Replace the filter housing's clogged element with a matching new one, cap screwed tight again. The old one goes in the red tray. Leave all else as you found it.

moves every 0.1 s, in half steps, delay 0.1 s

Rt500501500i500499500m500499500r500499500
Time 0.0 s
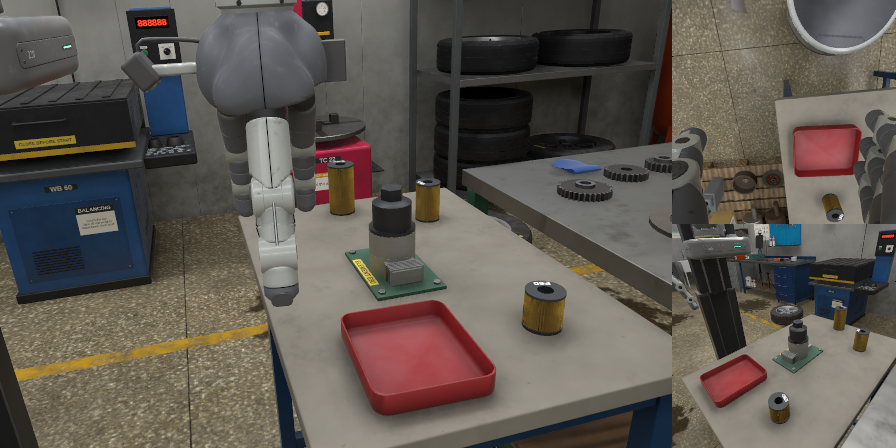C522 R484544360500600500488500599152t500408676i530590678m500590678r470590678e430396384

R503500508500502500500t500509500i500491500m500491500r500491500
R508502523500504500500t500512500i500488500m500488500r500488500
R515502544500520500500t500511499i500489499m500489499r500489499
R523504567500546500500t500503501i500501500m500501500r500501500
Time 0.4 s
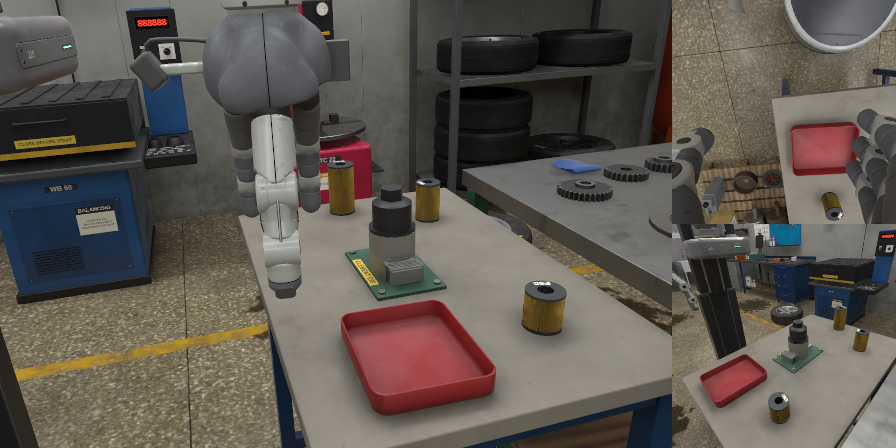C522 R485545363500600500491500600139t500417677i530580679m500580679r470580679e430396385

R524504573500568500500t500512503i500495502m500495502r500495502
R523504569500586500500t500500499i500498500m500498500r500498500
R520504560500596500500t500501498i500497499m500497499r500497499
R518504556500598500500t500498498i500503499m500503499r500503499
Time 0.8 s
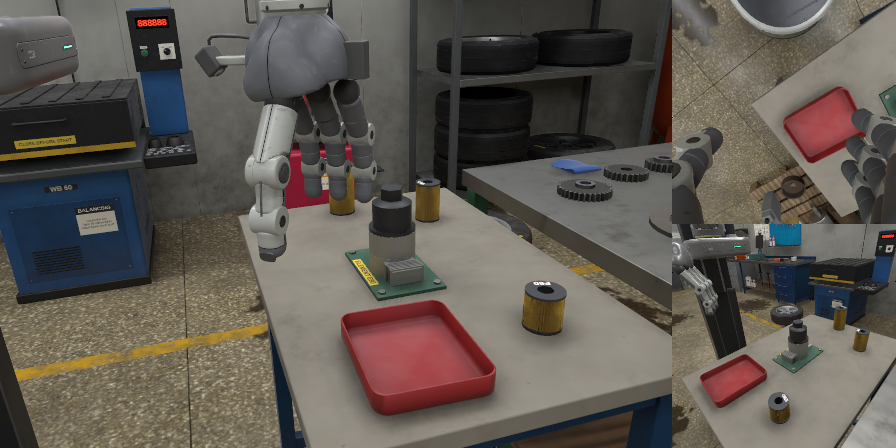C522 R491545379500600500547500588129t500423678i530576679m500576679r470576679e436396396

R518502554500598500500t500512502i500495501m500495501r500495501
R518502554500598500500t500499500i500500499m500500499r500500499
R518504554500598500500t500508502i500494501m500494501r500494501
R518504552500598500500t500497498i500502499m500502499r500502499
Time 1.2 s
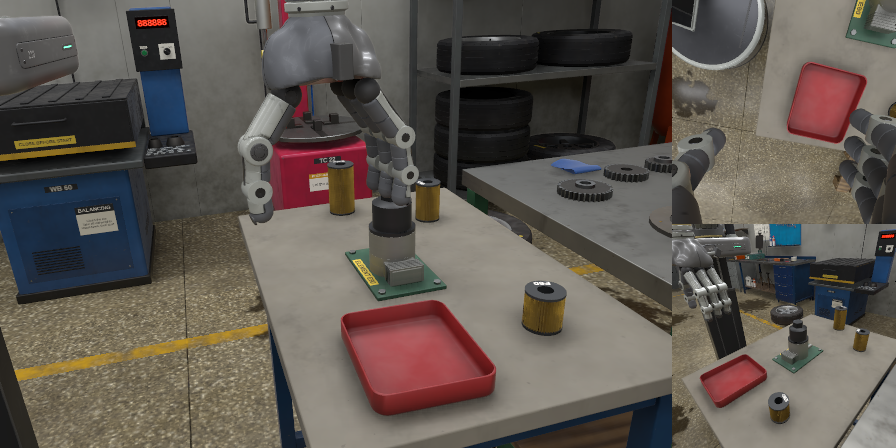C522 R494546389500600500592500540124t500427678i530574679m500574679r470574679e441396410

R518502552500598500500t500496499
R518502554500598500500
R518504554500596500500e510514570
R518504552500596498500e508516571
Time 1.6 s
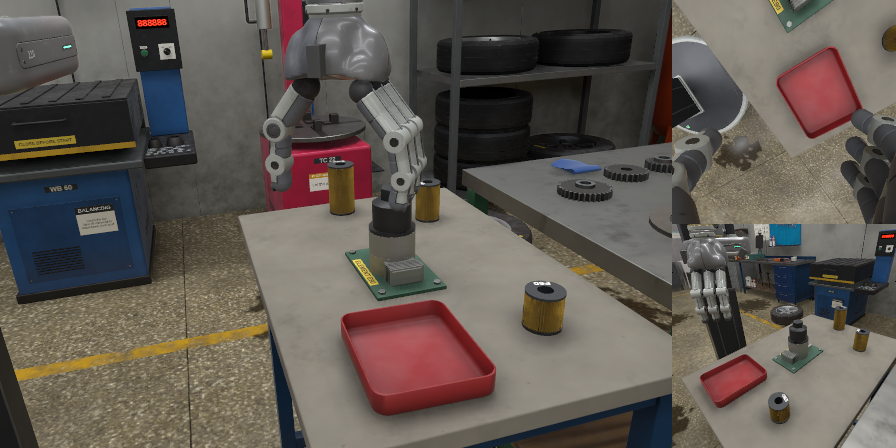C522 R499547403499600500590501456129t500423677i530576678m500576678r470576678e444398424

R518502552500598498500
R516504552500598500500
R518504554500596500500
R518504554500596500500
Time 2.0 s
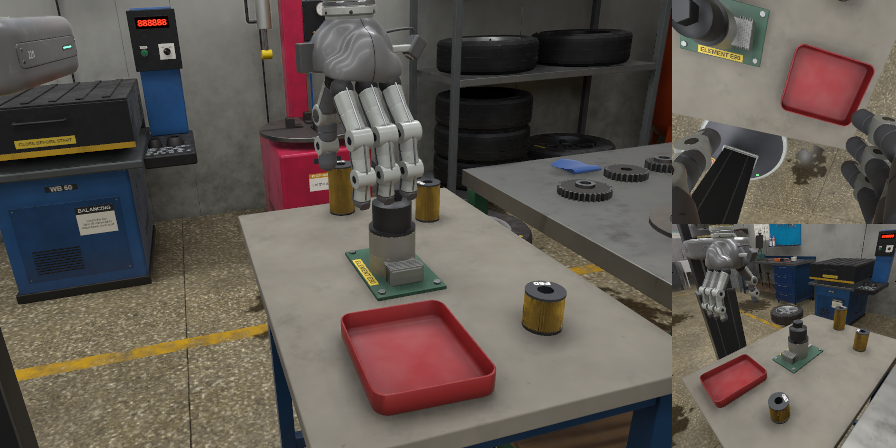C522 R503548415500600500535500406130t500422676i530576678m500576678r470576678e446402440

R516504552500598500500
R518504552500598500500
R518504552500596500500
R518504552500596500500
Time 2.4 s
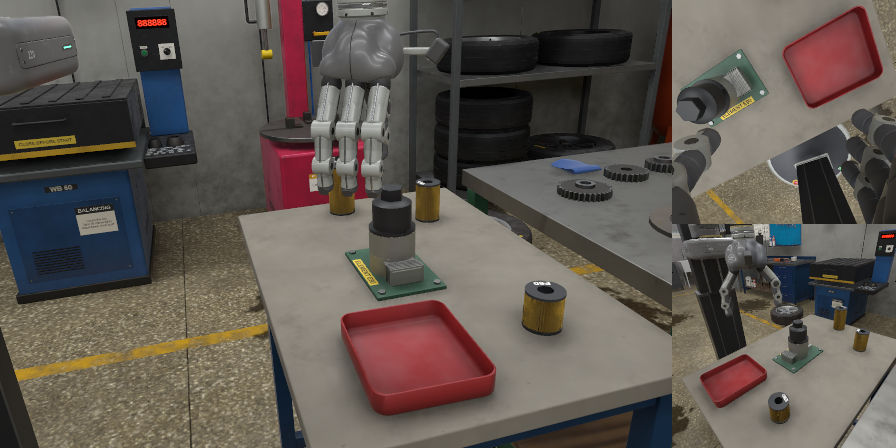C522 R507548427499600500460500408130t500422676i530576678m500576678r470576678e445409457

R518506554500598500500
R518508554498598500500
R520510559498596500500
R523512569500592498500
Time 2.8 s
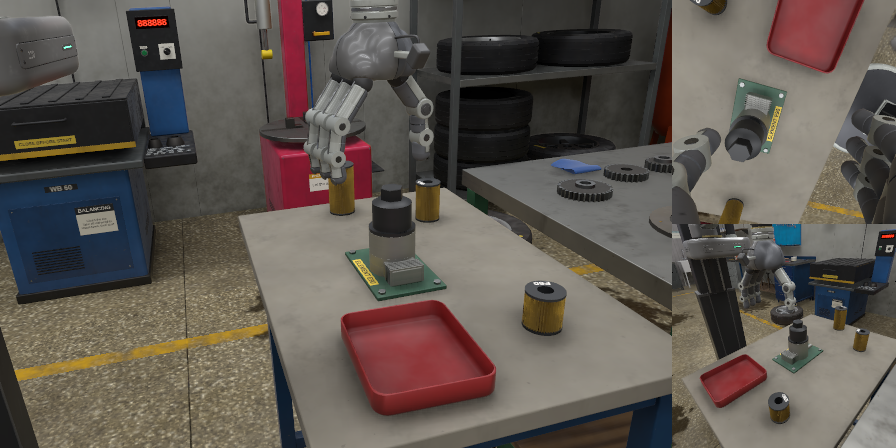C522 R511550439499600500408499461130t500422676i530576678m500576678r470576678e443419473

R526516575500574498500
R526522577500546500500
R523524565500524500500
R515520544
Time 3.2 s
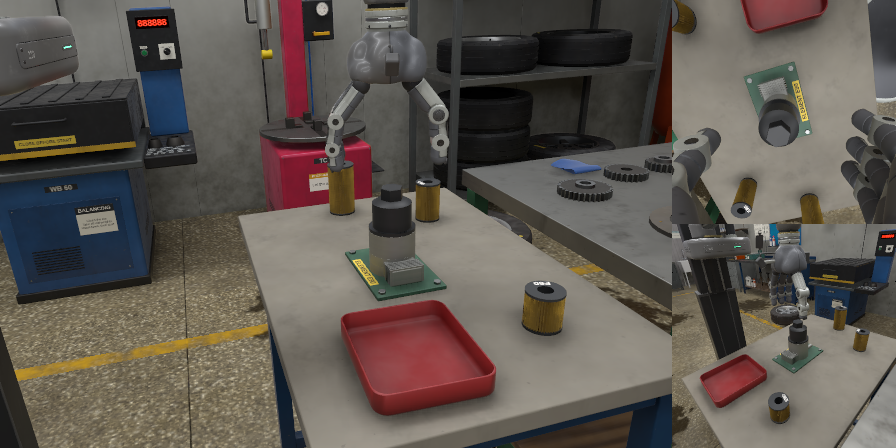C522 R517554456499600500400499508130t500422676i530576678m500576678r470576678e440431487

R507512525
hold
R502500500
hold
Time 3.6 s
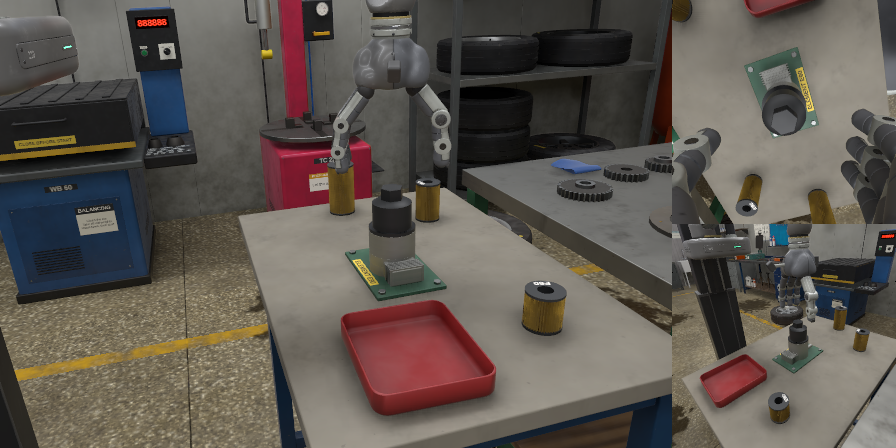C522 R518556460500600500400500510130t500422676i530576678m500576678r470576678e439435490

hold
R498512498500502500500t500509499i500491500m500491500r500491500
R498528496502504500500t500513499i500488500m500488500r500488500
R501548494502510500500i500488500m500488500r500488500
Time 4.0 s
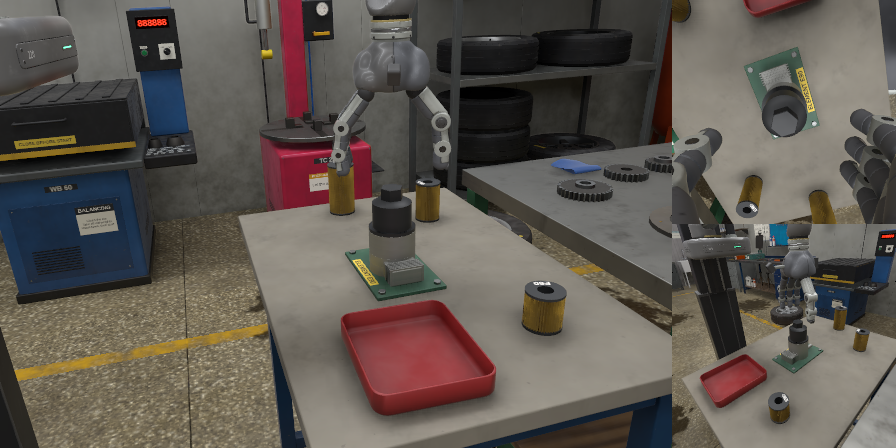C522 R518558460500600500401500511122t500426676i530572678m500572678r470572678e440436489

R500562496500516500500i500488500m500488500r500488500
R498566498500516498500t500504500i500488500m500488500r500488500
R498560498500514498500t500504500i500488500m500488500r500488500
R498546498500510500500t500507500i500488500m500488500r500488500
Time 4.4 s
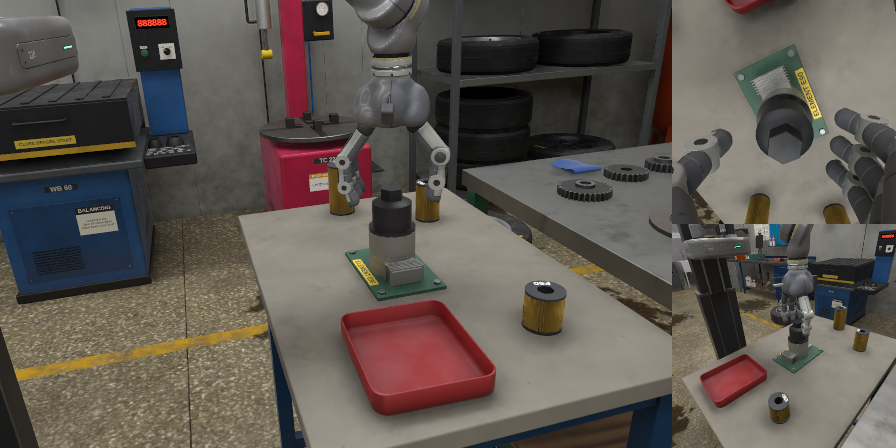C522 R518572459500600500402500522099t500435676i530557678m500557678r470557678e443444490

R500530498t500509500i500488500m500488500r500488500
R500512500t500510500i500488500m500488500r500488500
R500502502t500510500i500488500m500488500r500488500
Rt500510500i500488500m500488500r500488500
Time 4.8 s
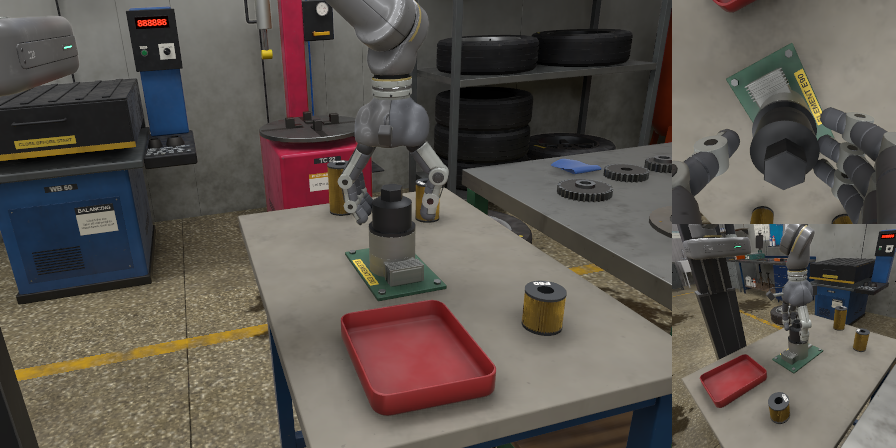C522 R518577459500600500403500525076t500443676i530543678m500543678r470543678e445450491

Rt500512500i500495500m500501500r500495500
Rt500512500i500495500m500502500r500495500
Rt500512500i500496500r500496500
Rt500512500
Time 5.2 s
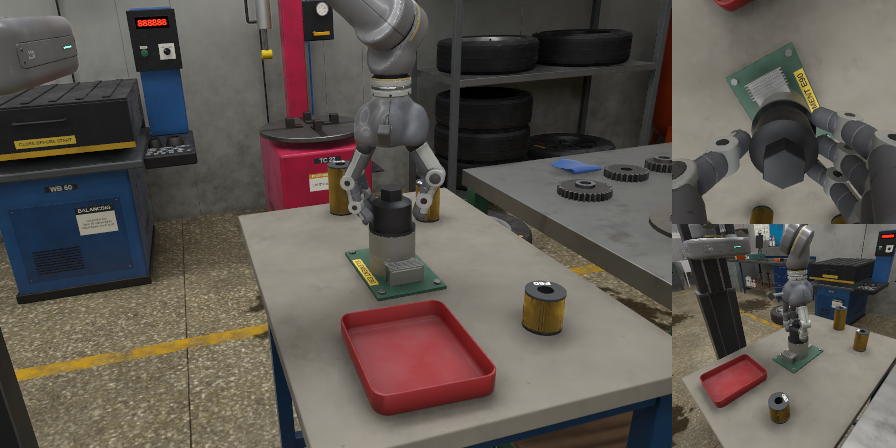C522 R518577459500600500403500524063t500456676i530535678m500542678r470535678e445450491

Rt500506499i500497499m500494499r500497499
R498500500t500516496i500492498m500487498r500492498
R498500500500488500500t500527491i500486496m500480496r500487496
R498500500500472500500t500529490m500480496r500488496
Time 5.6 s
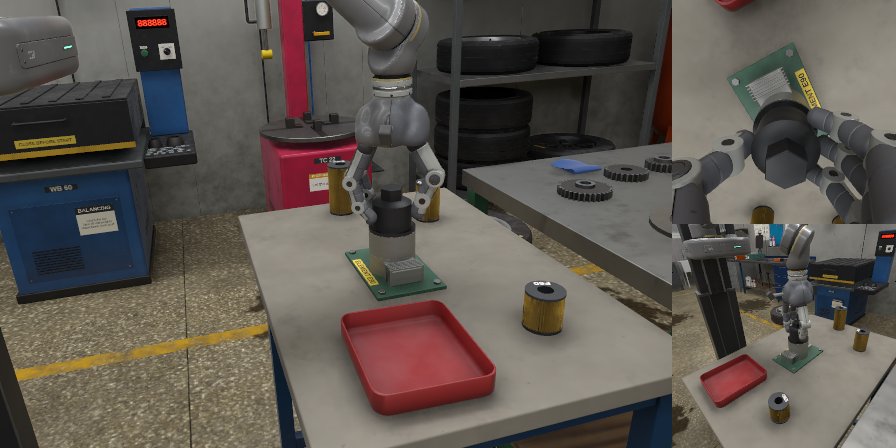C522 R518577459500600500403500524059t500460676i530531677m500542678r470530677e445450491

R498498500500452500500t500531490i500484496m500477496r500487497
R498498500500430500500m500477495e508478485
R498498500500408498500m500476495
R498498500500394498500
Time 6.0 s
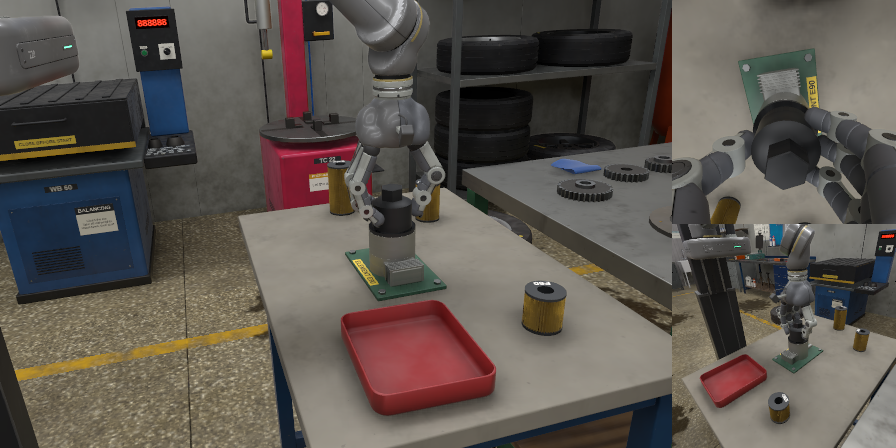C522 R518577459500600501401500485057t500461675i530528677m500541678r470527677e447447488

R498498498500390500500t500531490
R498498498500392498500
R500498498500394498500
R500498498500396498500
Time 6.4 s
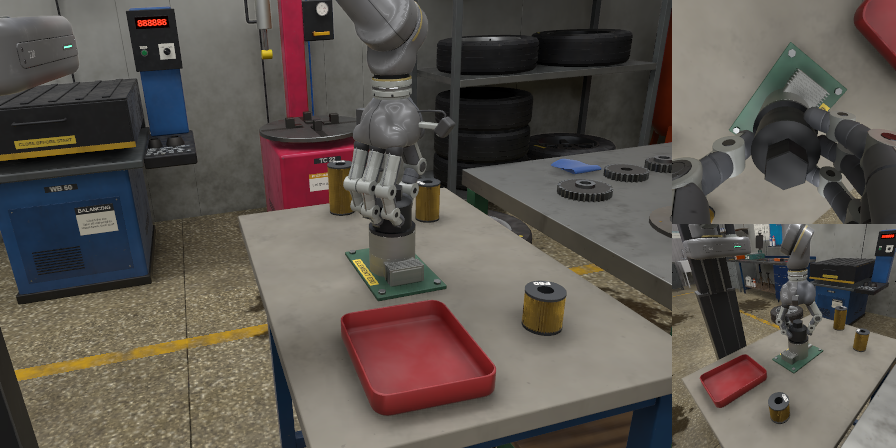C522 R518577459500600500443500418057t500461675i530528677m500541678r470527677e451439481

R500498498500396498500t500530490i500487496m500477495
R500498498500398498500
R502498498500398500500
R502498498502398500500
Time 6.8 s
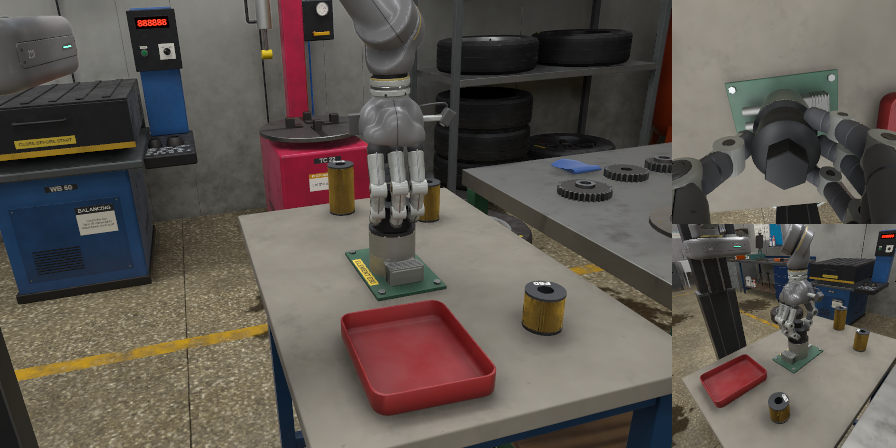C522 R518577459500600500510500400057t500461675i530528677m500541678r470527677e454433472

R502498498502398498500
R504498498502398498500
R504498500502398500500
R504498500500398500500
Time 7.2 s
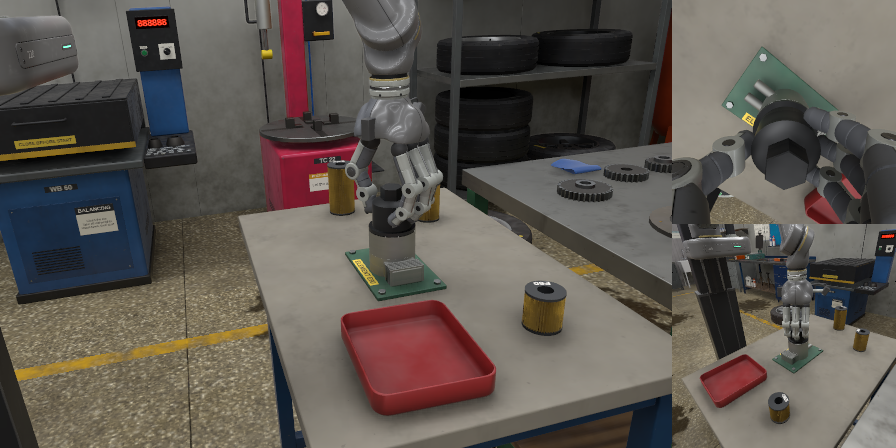C522 R518577459500600500578500437057t500461675i530528677m500541678r470527677e458429462

R504498500500398500500
R504498500502398500500
R504498502502398500500
R504498502502398500500
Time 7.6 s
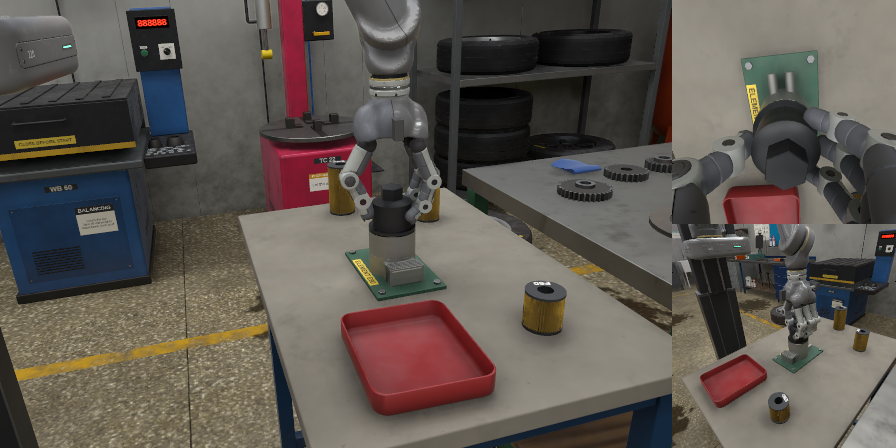C522 R518577459500600500598500521057t500461675i530528677m500541678r470527677e462426452

R504498502500398500500
R504500504500398500500e512502465
R502500504500398502500
R502498504500398502500
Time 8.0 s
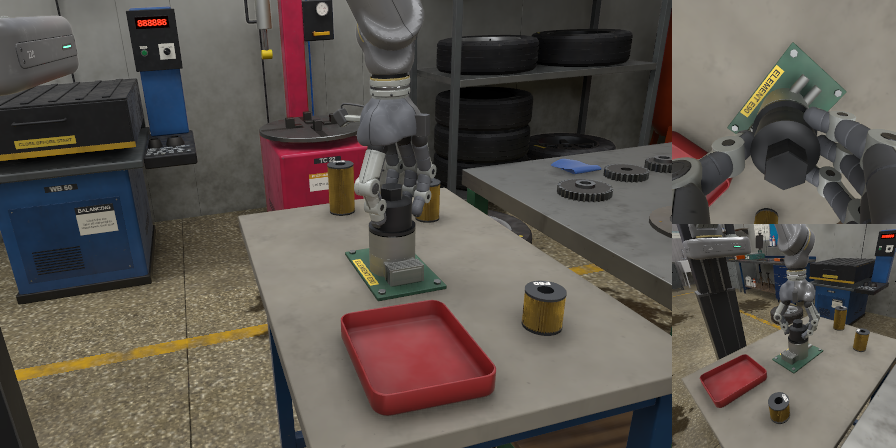C522 R518577459501600500553500585057t500461675i530527677m500541678r470527677e464426443

R502500504500398500500
R500500504500398500500
R500500504500398502500
R500500504500398502500
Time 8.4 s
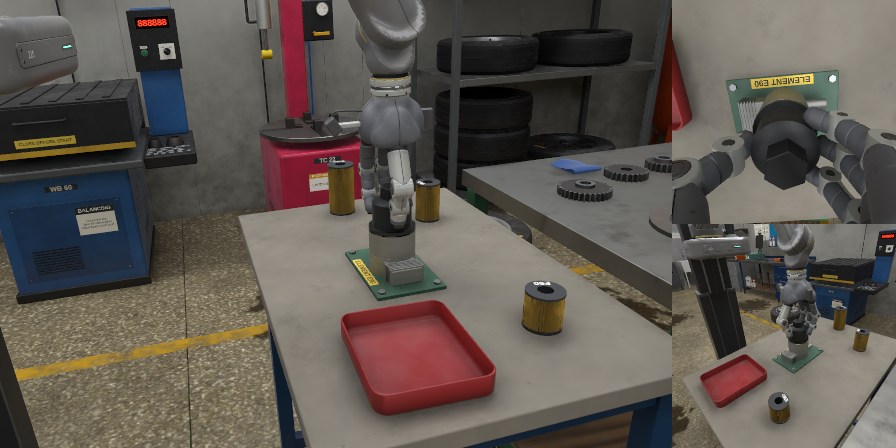C522 R518577459501600500477500597057t500461675i530527677m500541678r470527677e467426434

R498500504500398500500
R498500502500398500500
R498500502498398500500
R498500502498400500500
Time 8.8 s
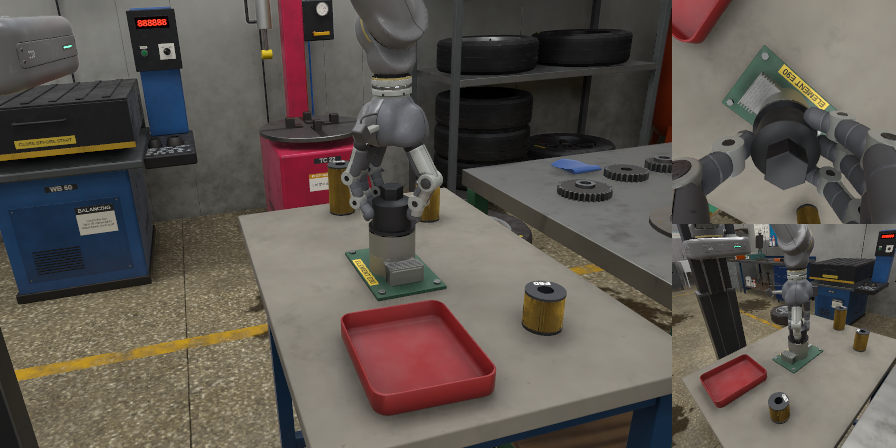C522 R518577459500600501415500552057t500461675i530528677m500541678r470527677e469429425

R498500502500398500500t500531490i500488497r500488496e505510474
R498500500500402500500
R498500500498418500500
R498500500500440498500
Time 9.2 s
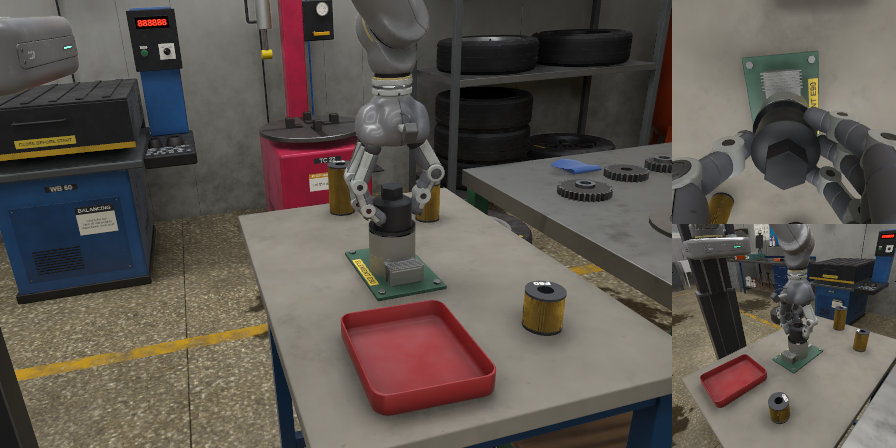C522 R518577459500600500402500479057t500461675i530528677m500541678r470527677e470431419

R498500500500468498500
hold
hold
R498500498500502500500t500524494i500491498m500483497r500491498
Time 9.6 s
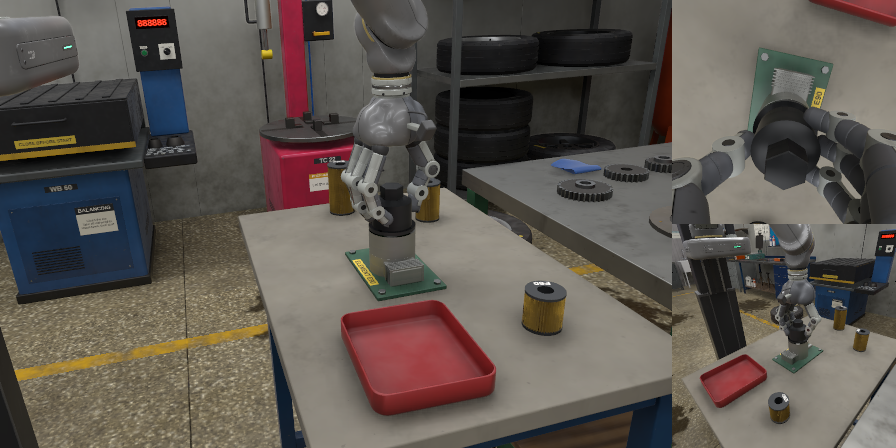C522 R518577459500600500409500459057t500461675i530528677m500541678r470527677e471432417

R498498498500504500500t500508498i500497499m500494499r500497499
Rt500499500i500501500m500501500r500501500
R498498498500504498500t500498500i500502500m500502500r500502500
R500498498500514498500t500498500i500504500m500503500r500503500
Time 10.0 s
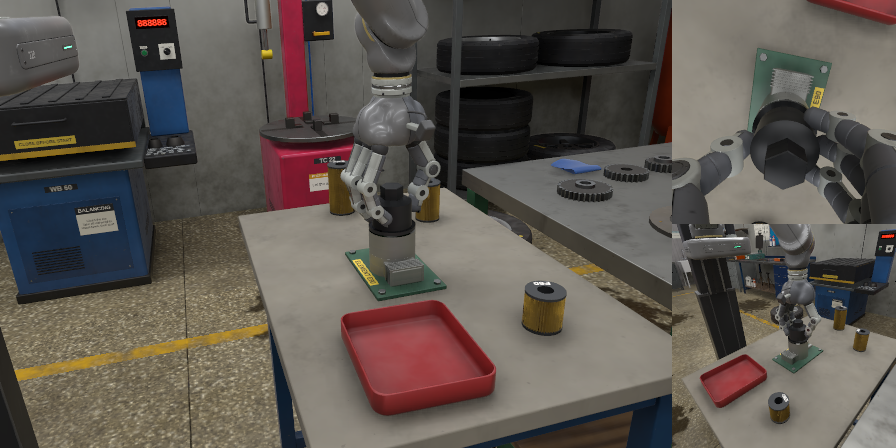C522 R518577459500600500408500461060t500458676i530528677m500542678r470528677e471432417

R500498498500530500500t500497500i500505500m500504500r500504500
R500498498500550500500t500492500i500518501m500508500r500518501
R500500498500568500500t500491500i500518501m500505500r500518501
R500500500500584500500t500495500i500512500m500501500r500513501
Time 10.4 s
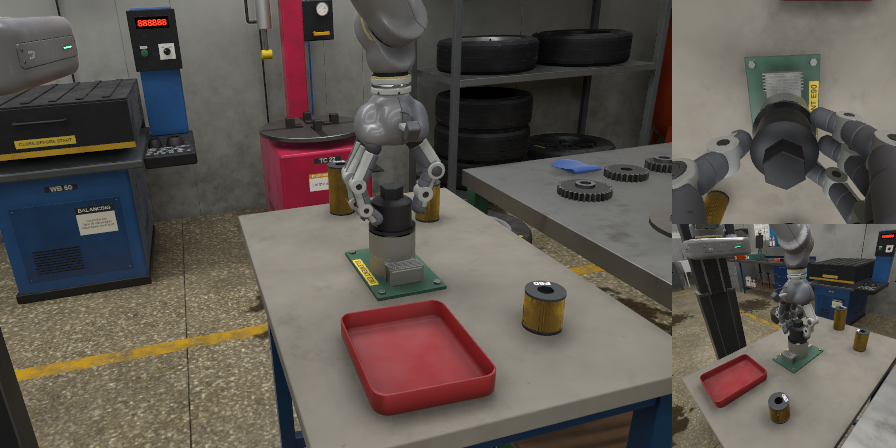C522 R518576459500600500401500489070t500453676i530538678m500547678r470537678e470431418

R500500502500598500500t500501500i500504500m500497500r500504500
R500500502500602500500
R500500500500602500500i500499500
R500498500500604500500t500501500
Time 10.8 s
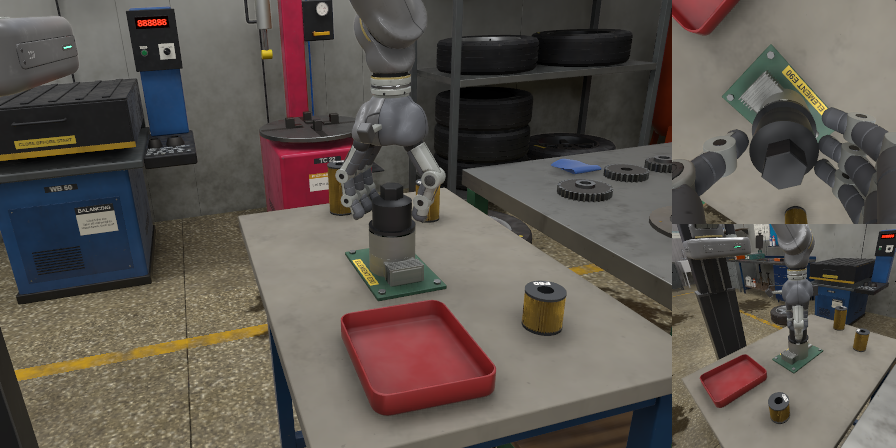C522 R518576459500600500414500552072t500451676i530546678m500546678r470545678e469428425

R500498500500602500500
R500500500500602500500
R500500500500604500500
R500500500500602500500
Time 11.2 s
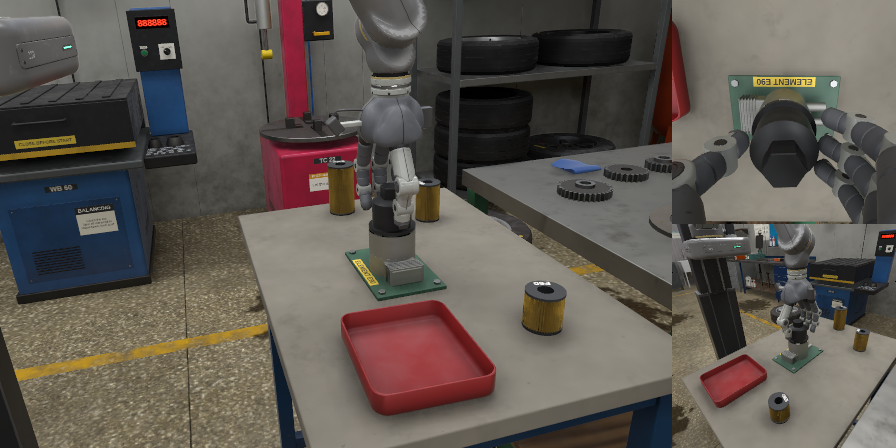C522 R518576459500600500488500599070t500452676i530545678m500546678r470545678e467427433

R500500500500602500500
R500500500500602500500
R500500500500602500500
R498500500502602500500
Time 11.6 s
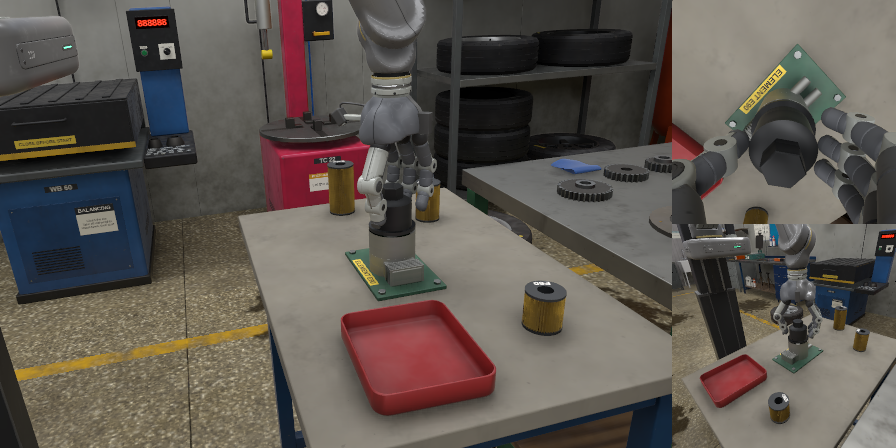C522 R518576459500600500563500578070t500452676i530545678m500546678r470545678e465426442

R498500500502602500500e487502545
R500500498500602500500
R500500502500602500500
R500500500500602500500
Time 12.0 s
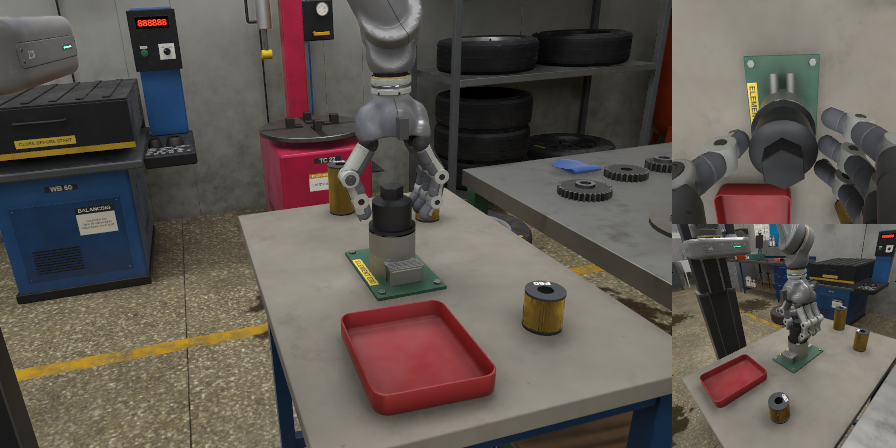C522 R518576459500600501598500519070t500452676i530545678m500546678r470545678e462426451

R500500498500602502500
R500498500500602500500
R500500502500602500500
R498500500500602500500
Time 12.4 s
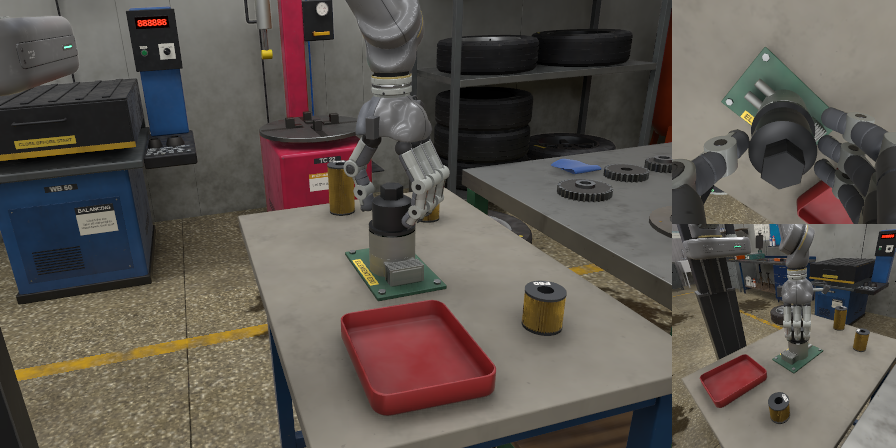C522 R518576459500600501576500435070t500452676i530545678m500546678r470545678e459428461

R500500500500602500500
R500500500500602500500
R500500500500602500500
R500500500500602500500
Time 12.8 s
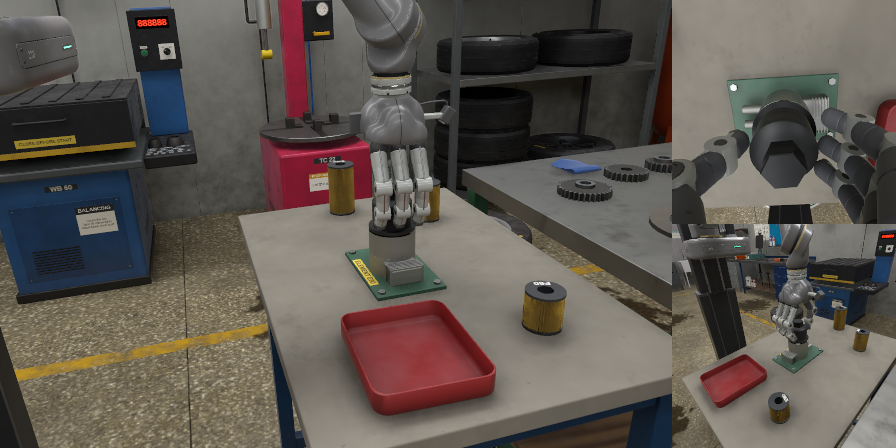C522 R518576459500600501506501400070t500452676i530545678m500546678r470545678e455432470

R500500498500602500500
R500500500500602500500
R498502500500604502500
R500500500500604502500
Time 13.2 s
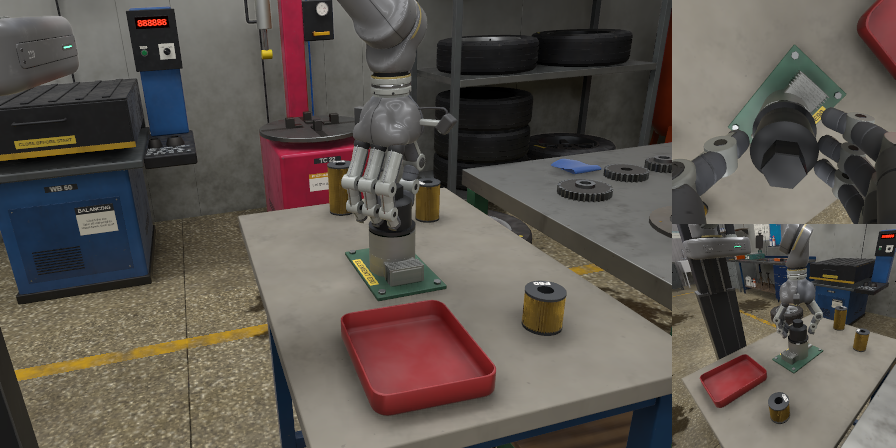C522 R518576459500600501440501420070t500452676i530545678m500546678r470545678e451438480

R500500500500602500500
R500500500500602500500
R500500500500598500500
R500500500500582500500
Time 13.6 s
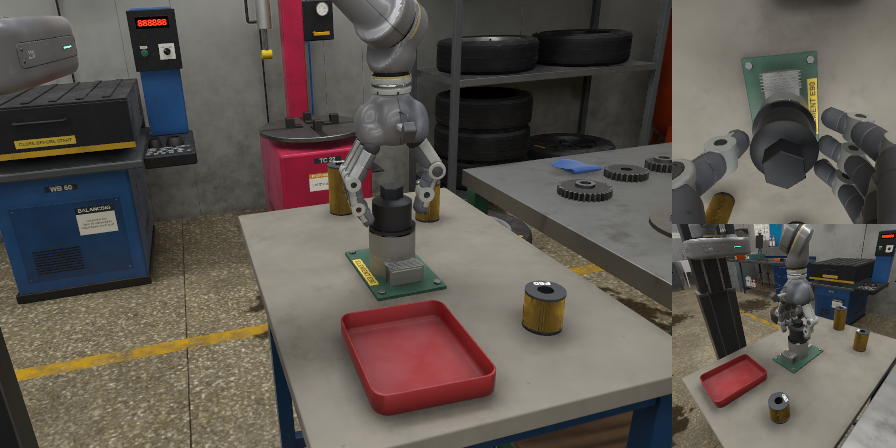C522 R518576459500600501401500488070t500452676i530545678m500546678r470545678e447445488

R500502500500560500500
R500500498500532500500
hold
hold
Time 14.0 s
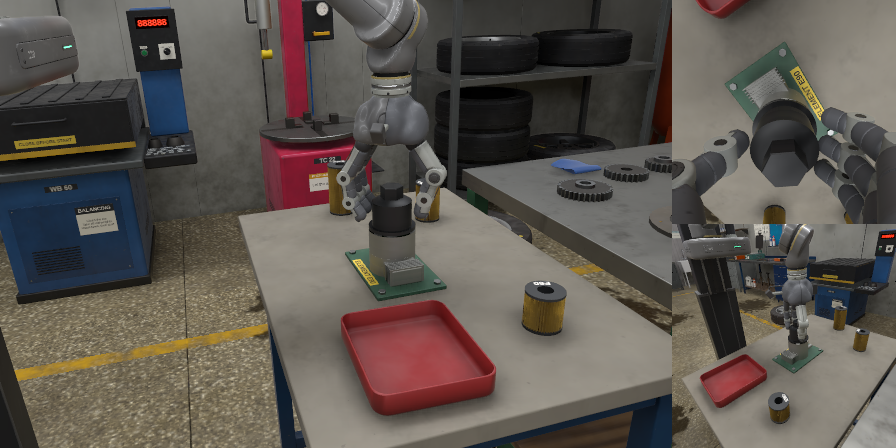C522 R518576459500600501406500534070t500452676i530545678m500546678r470545678e444450492

hold
Rt500505500i500495500m500495500r500495500
R500500500500496500500
Rt500505500i500495500m500495500r500495500
R500500500500496500500t500505500i500495500m500495500r500495500
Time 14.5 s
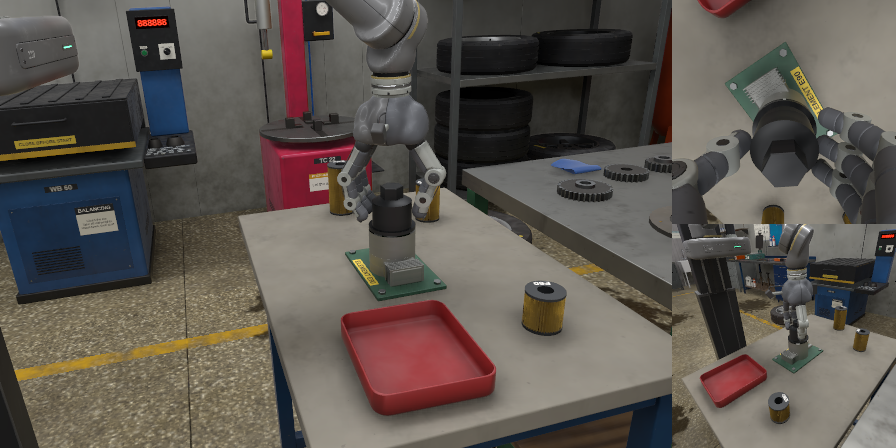C522 R518576459500600501406500533063t500455676i530542678m500542678r470542678e445450491

R500500500498486500500t500505500i500495500m500499500r500495500
R500500498498472500500t500501500i500499500r500500501
R500500500500452500500t500511498i500495499m500493499r500496499
R500500500500434500500t500523494i500490497m500486497r500490497e510478483
